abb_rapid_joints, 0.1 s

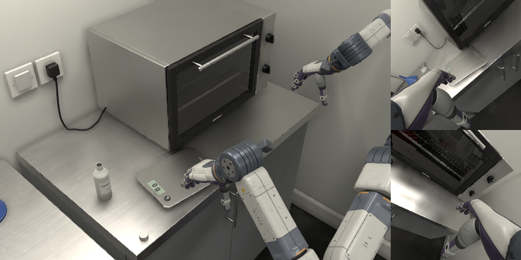R joints 109 17 -85 116 74 -97 97, 451 26 150, 0 0 -100, 100 0 0, 96, tips 15 -12 123, 21 106 124, 4 106 125, -13 107 122, -28 104 102. L joints -33 63 69 118 81 -91 3, 360 526 108, 0 0 -100, -100 0 0, 96, tips 15 12 123, 21 -106 124, 4 -106 125, -13 -107 122, -28 -104 102. Torso joints 596. Camera -187 1042 909, 60 -51 -62, -65 -76 0
T_ROB_R: MoveAbsJ [108.5,17.3,-85.4,116.3,73.7,-96.8,97.4], vmax, fine, tool0;
T_ROB_R: g_MoveTo 96.0;
T_ROB_R: Set_thumb [14.9,-12.0,123.1];
T_ROB_R: Set_index [21.1,105.6,124.2];
T_ROB_R: Set_middle [3.9,106.3,125.3];
T_ROB_R: Set_ring [-12.5,106.7,121.6];
T_ROB_R: Set_little [-28.1,104.4,102.2];
T_ROB_L: MoveAbsJ [-33.0,63.2,68.6,118.0,80.6,-91.2,2.8], vmax, fine, tool0;
T_ROB_L: g_MoveTo 96.0;
T_ROB_L: Set_thumb [15.0,12.0,123.1];
T_ROB_L: Set_index [21.1,-105.7,124.2];
T_ROB_L: Set_middle [4.0,-106.2,125.3];
T_ROB_L: Set_ring [-12.6,-106.9,121.5];
T_ROB_L: Set_little [-28.2,-104.4,102.2];
Set_torso [595.6];

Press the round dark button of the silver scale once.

T_ROB_R: MoveAbsJ [108.9,17.3,-85.1,116.1,74.2,-96.9,97.1], vmax, fine, tool0;
T_ROB_L: MoveAbsJ [-32.9,63.6,68.9,117.9,80.9,-91.6,3.0], vmax, fine, tool0;
Set_torso [569.8];
